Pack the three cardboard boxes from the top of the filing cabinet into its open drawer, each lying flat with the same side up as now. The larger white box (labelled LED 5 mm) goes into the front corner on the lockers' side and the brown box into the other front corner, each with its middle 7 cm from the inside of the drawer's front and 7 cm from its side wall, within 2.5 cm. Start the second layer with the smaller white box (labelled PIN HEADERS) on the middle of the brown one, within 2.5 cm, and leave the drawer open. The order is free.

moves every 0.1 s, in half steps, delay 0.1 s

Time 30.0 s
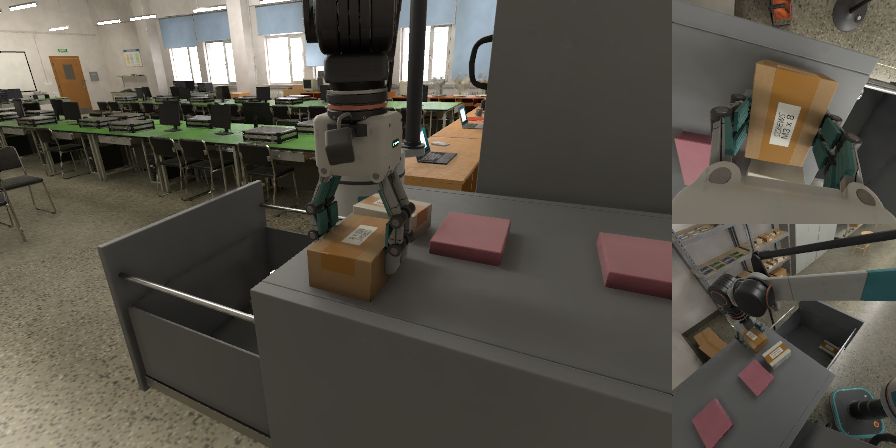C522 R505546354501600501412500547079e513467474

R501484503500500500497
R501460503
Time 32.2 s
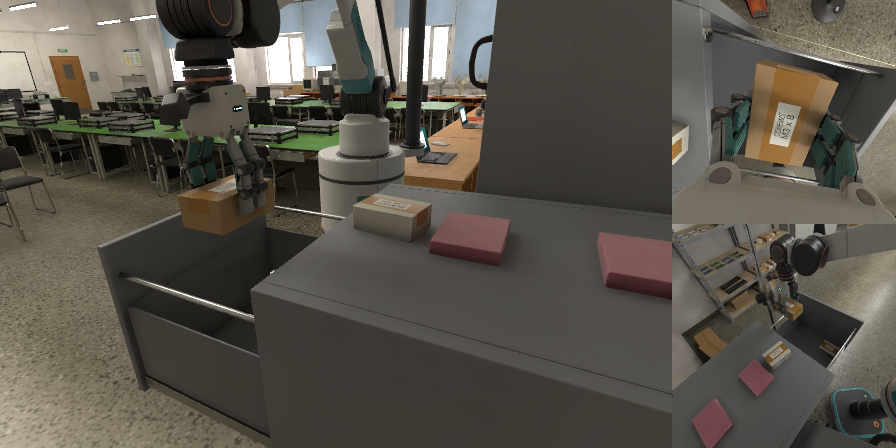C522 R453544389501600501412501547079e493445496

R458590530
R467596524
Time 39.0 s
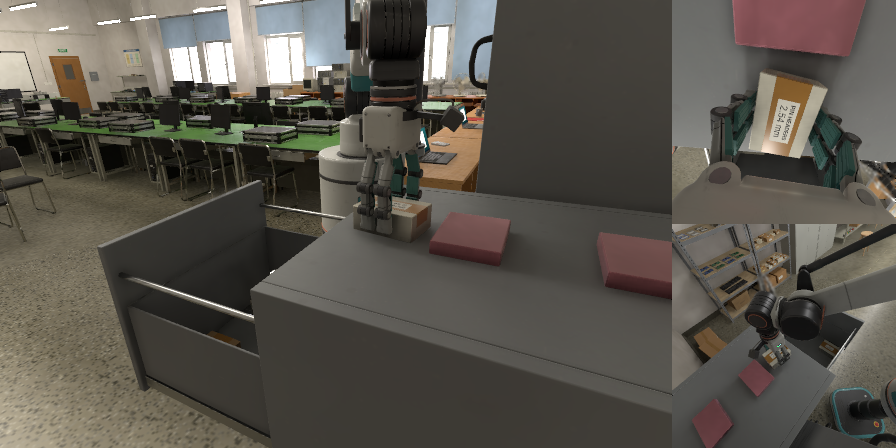C522 R519548387500600500442500419069e519439498

hold
hold
R501484503500500500497
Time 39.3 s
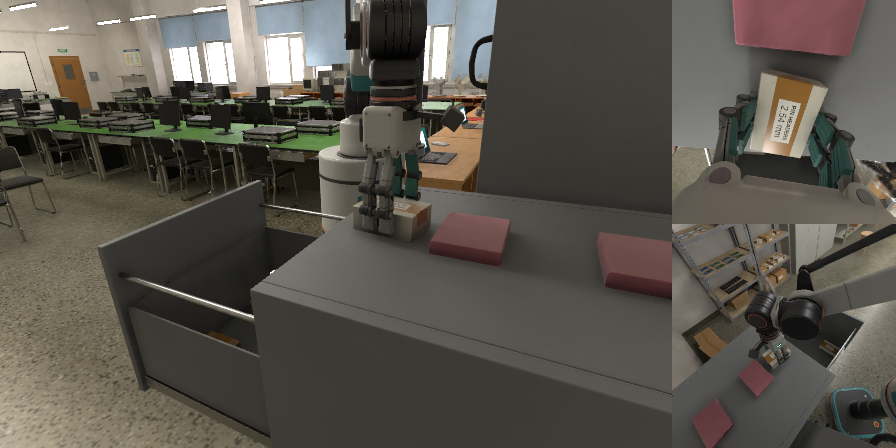C522 R519548387500600500442500419069e519439498

R501460503
R493444507
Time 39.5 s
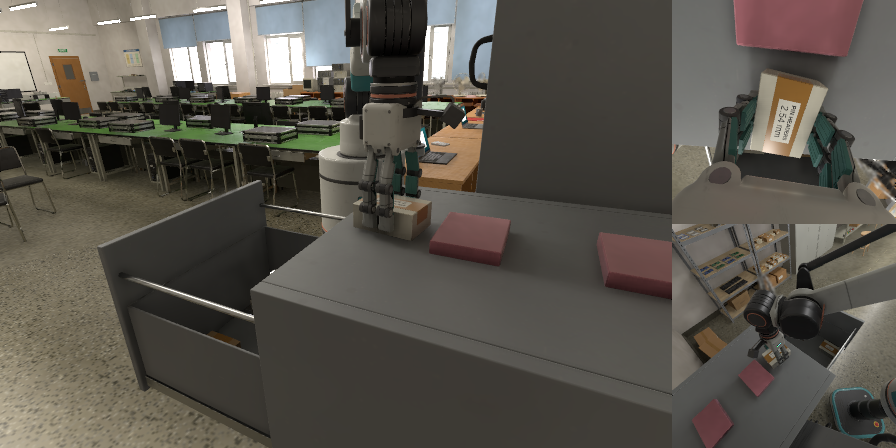C522 R519544386500600500442500419069e519438499

R480440516
R480454516
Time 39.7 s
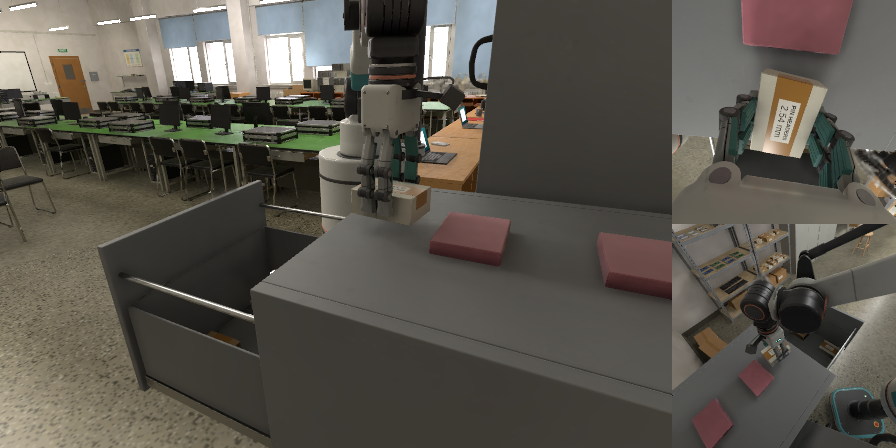C522 R517538388500600500441500419069e518435502

R490478508
R499494502
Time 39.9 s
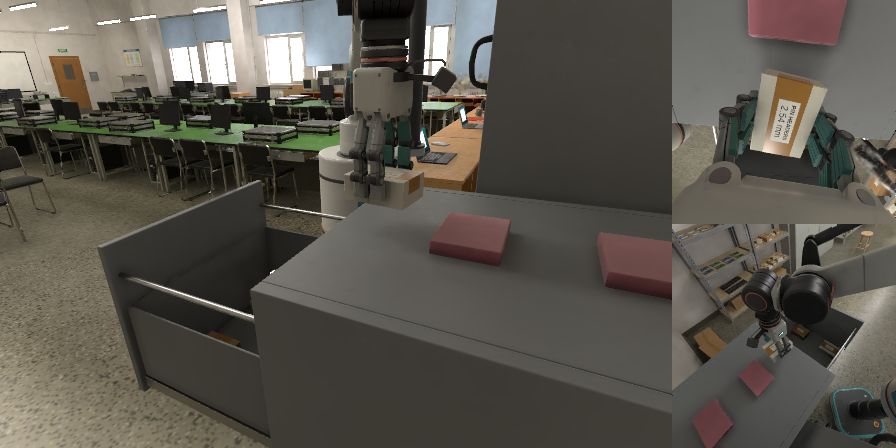C522 R515535389500600500442500419069e518434503

hold
hold
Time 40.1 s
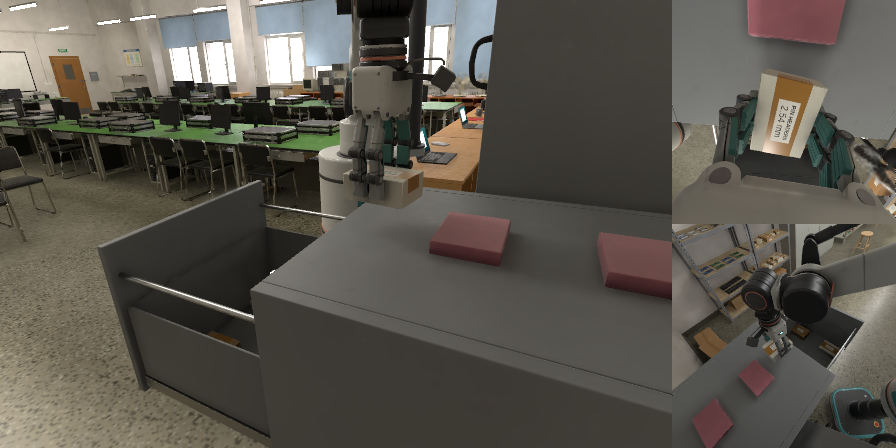C522 R515535388500600500442500419069e518435503

R479494510500508500500
R453494517500518500500
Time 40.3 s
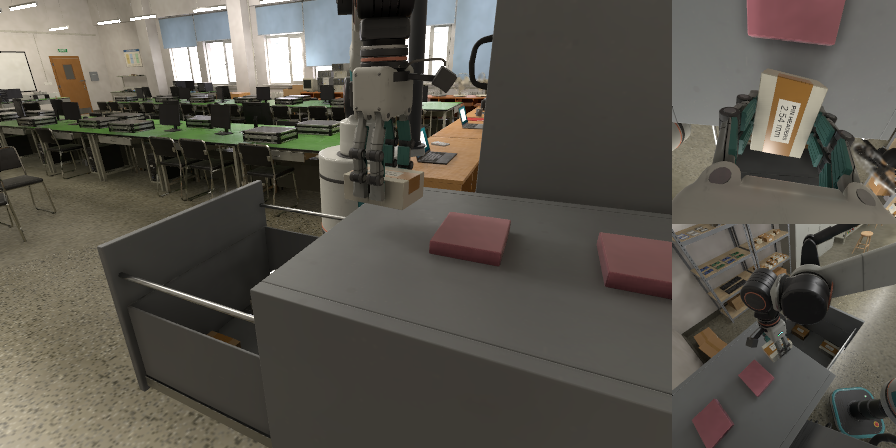C522 R514535389500600500440500420069e517434504

R425494522500526500500
R408496523500530500500
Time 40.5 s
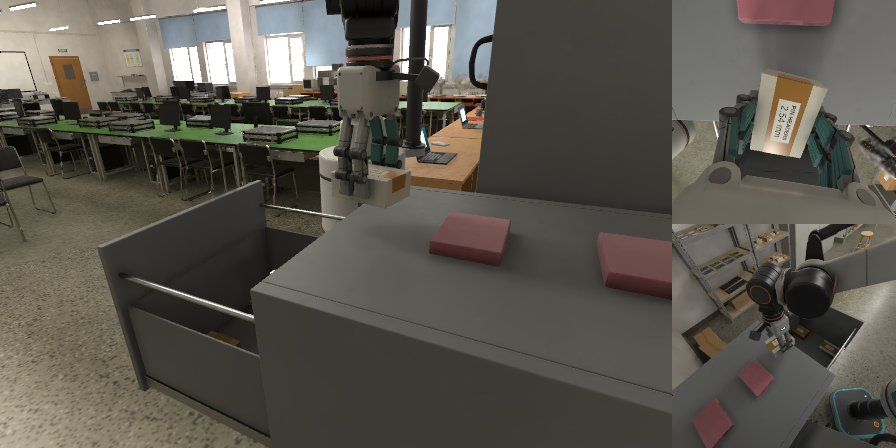C522 R506535391500600500432500426069e515433505

R397496525500534500500
R396496527500536500500
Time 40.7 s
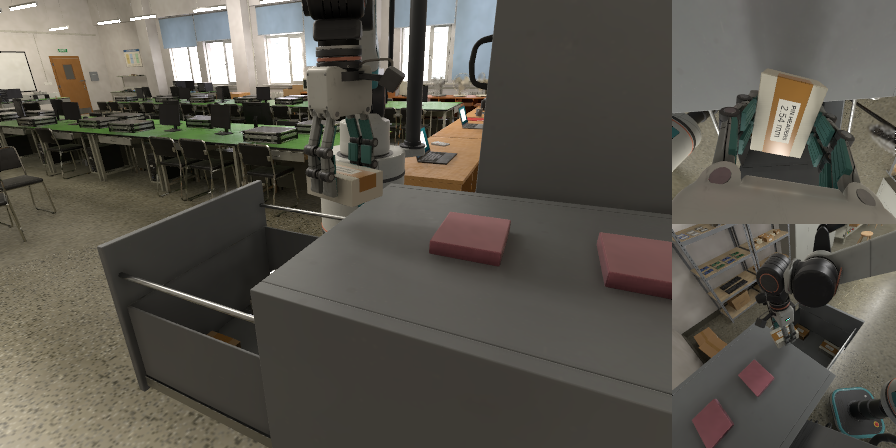C522 R494535393501600500423500436069e511433506

R399498526500538500500
R401502526499538502500
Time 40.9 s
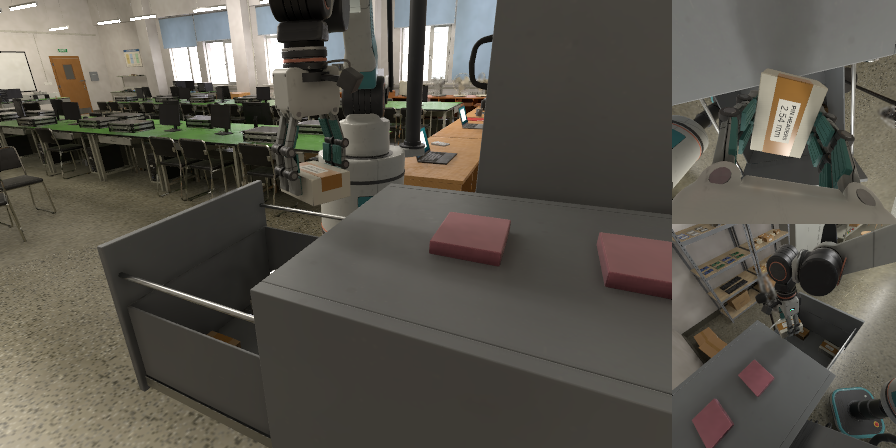C522 R483535396501600500415501448069e507433507

R406510522501536503500
R413520519502536501500
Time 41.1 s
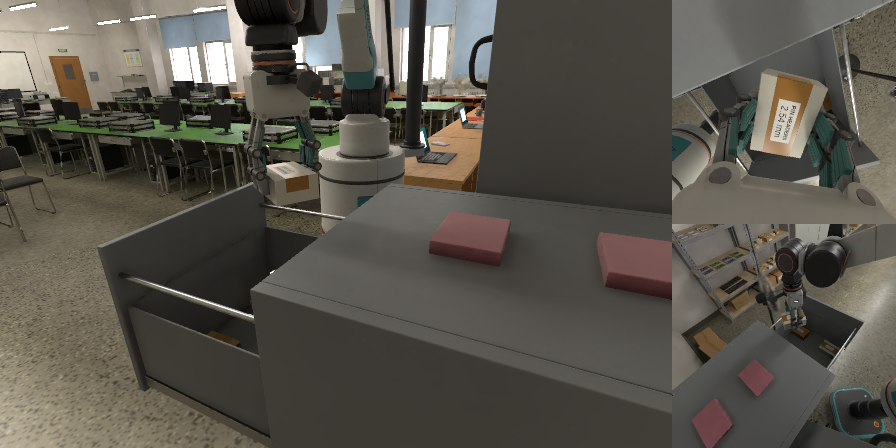C522 R472536398501600500408500460069e503433507

R421532517500538500500
R428542514499538502500
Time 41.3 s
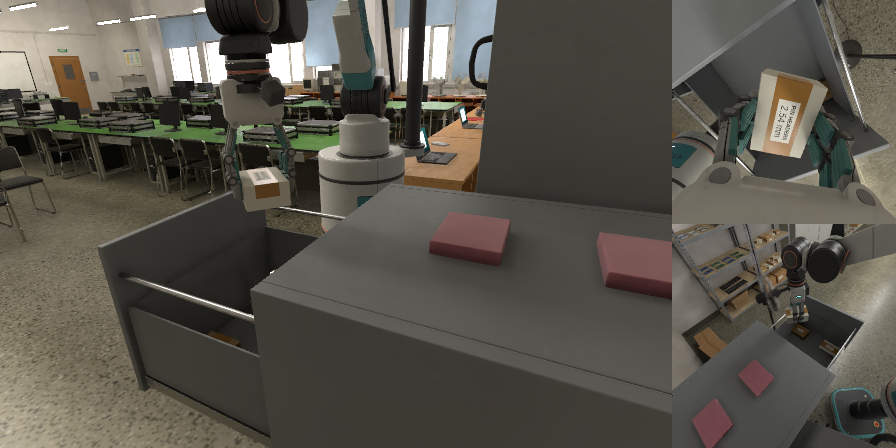C522 R463540399501600500403501474069e499435506

R435552512501536503500
R441562509502536501500
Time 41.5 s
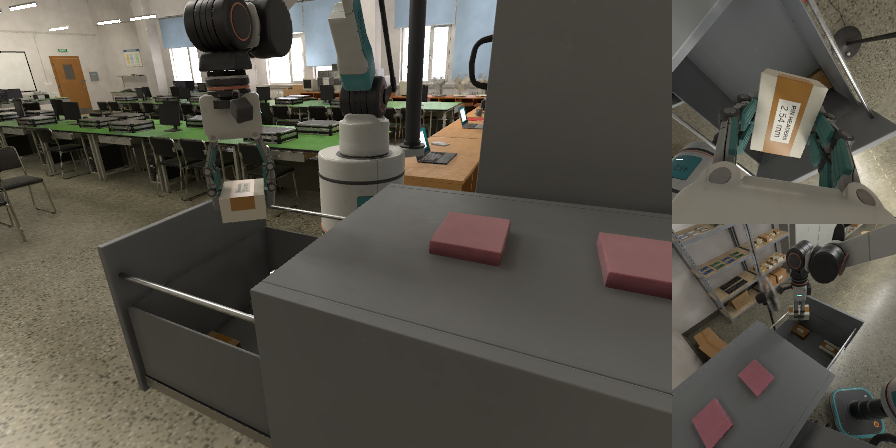C522 R455546400500600500401500488069e496438504

R448574506500538500500
R453582502499538502500
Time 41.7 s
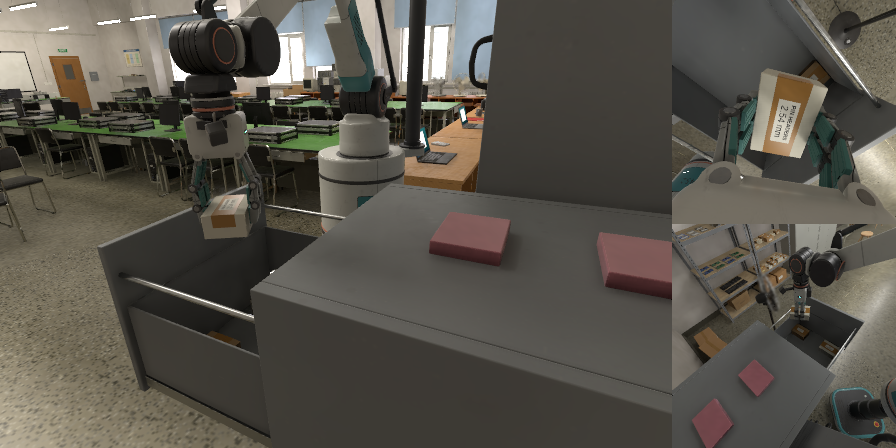C522 R449555401501600500400501503069e492442500

R458588501499536502500
R464594500500536500500
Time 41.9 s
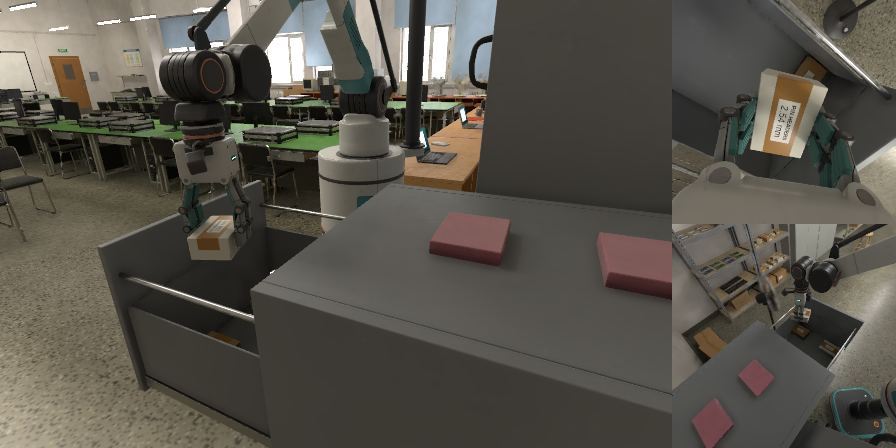C522 R444565400500600500401500517069e488447496

R465596498500536500500
R462596499502534501500
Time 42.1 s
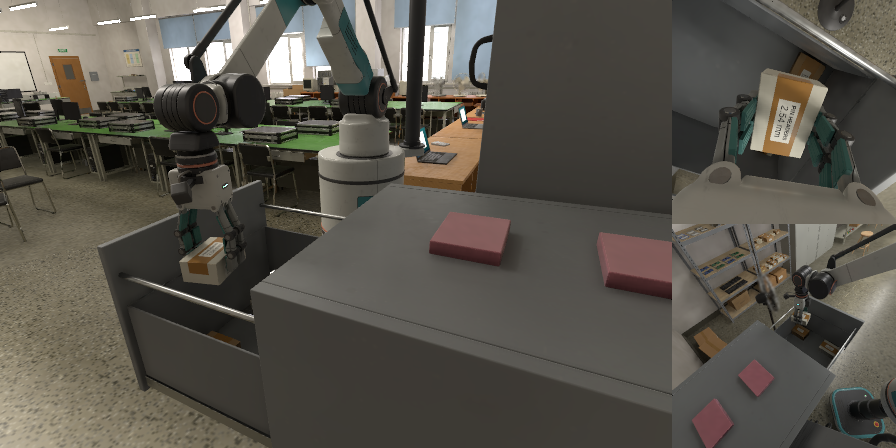C522 R440577400500600500405501531069e484453491

R465596498502528501500
R468596498500522500500
